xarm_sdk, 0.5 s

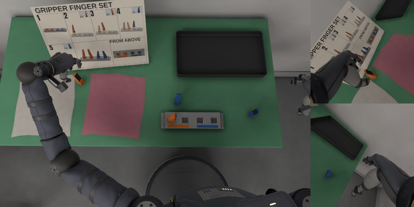R 430 -330 200, 0 0 -100, 100 0 0, 96, tips 15 -12 123, 21 106 124, 4 106 125, -13 107 122, -28 104 102. L 592 497 140, -1 -1 -100, -83 56 1, 35, tips 15 -13 124, 15 -81 125, 6 -44 74, -10 -40 66, -21 -39 59. Base. Camera 219 197 1040, 25 -2 -97, -6 -100 0
right.set_servo_cartesian([430.1, -329.7, 200.0, -180.0, 0.0, 90.0])
right.set_gripper_position(850)
right.move_thumb(15.0, -12.1, 123.1)
right.move_index(21.1, 105.7, 124.2)
right.move_middle(4.0, 106.3, 125.3)
right.move_ring(-12.5, 106.7, 121.6)
right.move_little(-28.1, 104.4, 102.2)
left.set_servo_cartesian([591.9, 496.5, 140.5, 179.6, -0.6, -123.8])
left.set_gripper_position(309)
left.move_thumb(15.0, -12.5, 124.1)
left.move_index(15.2, -81.1, 125.5)
left.move_middle(6.3, -43.6, 73.8)
left.move_ring(-9.6, -39.8, 65.9)
left.move_little(-21.4, -39.2, 59.4)
base.move(0.0, 0.0, 0.0)

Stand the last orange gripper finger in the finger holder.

right.set_servo_cartesian([429.9, -330.0, 199.9, -180.0, 0.0, 90.0])
right.move_thumb(14.9, -12.0, 123.1)
left.set_servo_cartesian([598.5, 505.9, 139.5, 179.5, -0.3, -122.2])
left.set_gripper_position(307)
left.move_thumb(15.0, -12.9, 124.0)
left.move_index(15.2, -80.7, 125.5)
left.move_middle(6.3, -43.6, 73.9)
left.move_ring(-9.7, -39.9, 65.7)
left.move_little(-21.2, -39.2, 59.5)
